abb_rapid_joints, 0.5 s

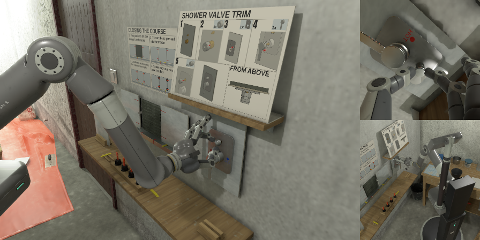R joints -14 46 -3 108 -10 -81 3, 770 287 332, 74 67 0, -38 43 82, 17, tips 0 -21 175, 30 95 177, 0 19 177, -30 98 175. Torso joints 805. Base. Camera 665 -517 749, -2 93 -37, 100 2 0
MoveAbsJ [-13.7,46.4,-2.8,107.7,-9.6,-81.3,3.5], vmax, fine, tool0;
g_MoveTo 16.9;
Set_thumb [0.0,-21.1,175.3];
Set_index [30.3,94.6,176.5];
Set_middle [0.0,19.1,177.5];
Set_ring [-30.3,97.9,175.0];
Set_torso [804.6];
Set_base [0.0,0.0,0.0];

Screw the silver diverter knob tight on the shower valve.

MoveAbsJ [-19.0,46.6,-9.2,107.8,-7.1,-83.4,-15.7], vmax, fine, tool0;
g_MoveTo 26.7;
Set_thumb [0.0,-26.9,175.6];
Set_index [30.3,94.4,176.6];
Set_middle [0.0,24.4,177.9];
Set_ring [-30.3,99.0,174.9];
Set_base [0.1,0.0,0.0];
